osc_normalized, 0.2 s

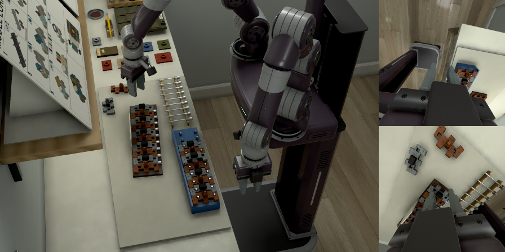R 466 -174 98, 0 1 -100, -72 -69 -1, 34. L 220 355 144, 0 -1 -100, 100 -1 0, 30. Base. Camera 577 1196 1331, -15 -68 -72, -98 22 0

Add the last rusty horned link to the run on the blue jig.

[0.138, -0.275, -0.001, -0.002, -0.001, -0.631, 0.28, 0.000, 0.000, 0.000, 0.000, 0.000, 0.000, 0.36, 0.000, 0.000, 0.000]
